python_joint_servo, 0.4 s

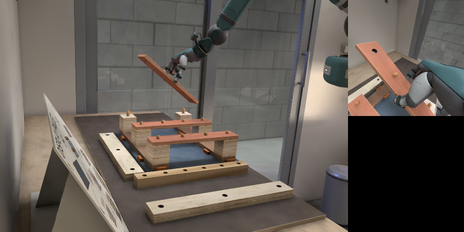R joints -3 41 107 -15 45, 687 67 263, 27 44 -86, 85 -53 -1, 33, tips 15 14 124, 15 79 125, 7 45 63. Torso joints 805. Base. Camera 241 1209 414, 34 -91 -24, -93 -36 5
arm.servo_j([-0.052, 0.722, 1.874, -0.268, 0.793])
arm.gripper.move(0.033)
arm.move_thumb(0.015, 0.014, 0.124)
arm.move_index(0.015, 0.079, 0.125)
arm.move_middle(0.007, 0.045, 0.063)
torso.move(0.805)
base.move(0.000, 0.000, 0.000)

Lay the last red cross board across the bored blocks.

arm.servo_j([0.068, 0.837, 1.675, -0.190, 0.790])
arm.gripper.move(0.018)
arm.move_thumb(0.015, 0.027, 0.123)
arm.move_index(0.016, 0.065, 0.123)
